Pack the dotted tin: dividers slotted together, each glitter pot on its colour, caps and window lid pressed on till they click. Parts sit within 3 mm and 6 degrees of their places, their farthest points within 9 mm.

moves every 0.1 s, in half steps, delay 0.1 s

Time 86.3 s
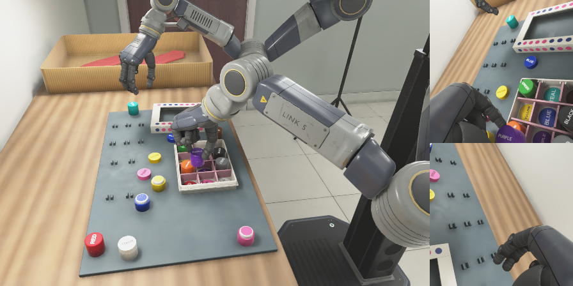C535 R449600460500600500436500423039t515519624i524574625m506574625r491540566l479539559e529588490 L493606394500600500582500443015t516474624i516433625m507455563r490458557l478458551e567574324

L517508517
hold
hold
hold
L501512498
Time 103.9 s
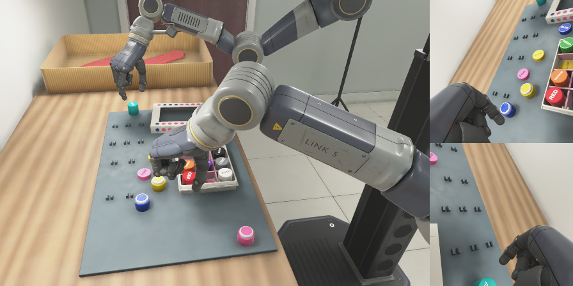C535 R441608465500600500442501419031t515514624i515578625m506543574r491540566l479539559e525583492 L487598358500600500585500447024t515480624i515426625m507456574r490459566l479461560e577569316

R496514505t500504500m500500501 L501502402500496500500e518496491
R499510502i500496500m500499500 L501504415500496500500e512498495
R502504501t501510499i501490499m500499497r500500498l500501498 L502506439500496500500
Rt500502500i500498500m500500499r501500500l500501500 L501508464
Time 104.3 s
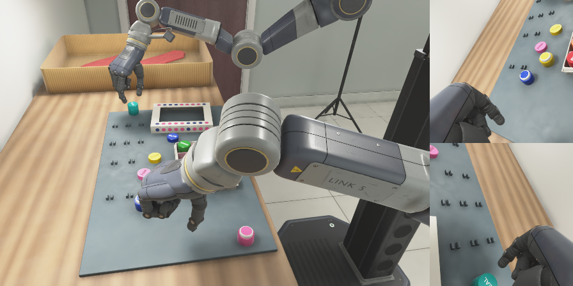C535 R440611466501600500443501418025t515519624i515573625m506543574r490540566l479539559e525582492 L487599338500600501586500449024t515480624i515426625m507456574r490459566l479461560e582568314

Ri500502500m500500501l500500501 L502506486
Rr500500501
Rt500498500
hold
Ri500501500
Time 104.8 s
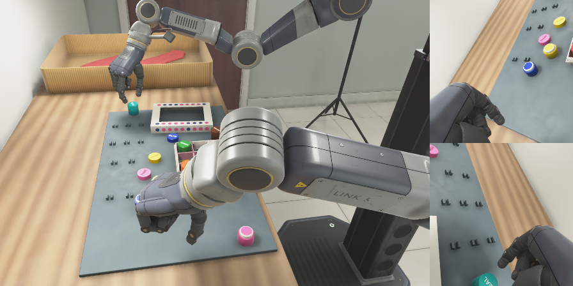C535 R440611466501600500443501418023t515520624i515573625m506543575r490540566l479539560e525583492 L487600335500600501586500450024t515480624i515426625m507456574r490459566l479461560e583569314

hold
R502506501 L502498501
R502516501
R502524501499500502500
R503524503
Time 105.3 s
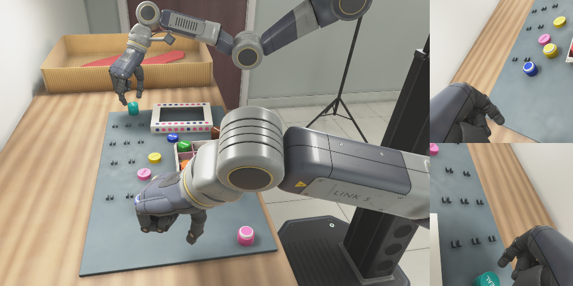C535 R440613466500600500443500418024t515520624i515574625m506543575r490540566l479539560e525583492 L487600335500600501586500450024t515480624i515426625m507456574r490459566l479461560e583568314

R503518503t500505500i500496500
R502508501
R502504501i500496500
Rt500504500i500496500
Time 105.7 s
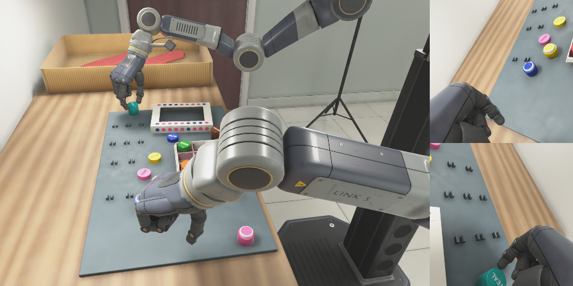C535 R440617466500600500443500418018t515524624i515571625m506543575r490540566l479539560e526585492 L487600335500600501586500450024t515480624i515426625m507456574r490459566l479461560e583568314

Rt500503500i500496500
Rt500504500i500495500
Rt500501500i500498500
R503490500t500506499i500494499m500500498r500500498l500500498
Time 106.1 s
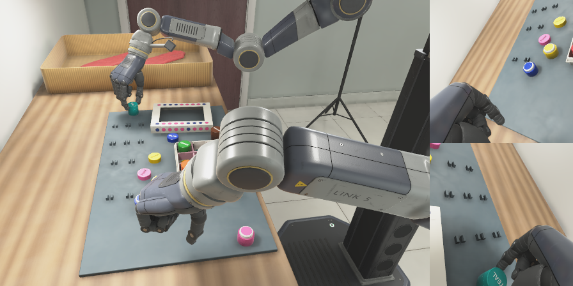C535 R440617466500600500443500418015t515526625i515569626m506543575r490540566l479539560e526585492 L487600335500600501586500450024t515480624i515426625m507456574r490459566l479461560e583568314

R504478498t501510497i501490497m500500497r500500497l501500497
R513462490t501511497i501489497m500500497
R528448479t501512497i502488497m500500497r500500497l501501497
R546452460m500500497r500500497
